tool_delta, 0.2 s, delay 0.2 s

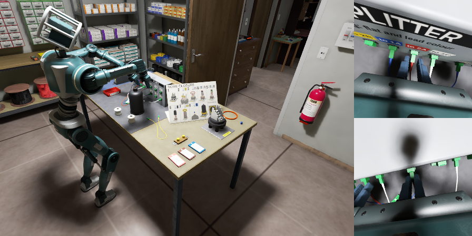R -226 747 1626, 22 95 21, 67 0 -74, 8. L -330 781 1741, 38 86 33, 67 -1 -74, 20. Base. Camera 884, 2 55 84, 100 -3 0

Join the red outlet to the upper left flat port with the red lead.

R517500506501504500492 L500500503500500500500 B500500500
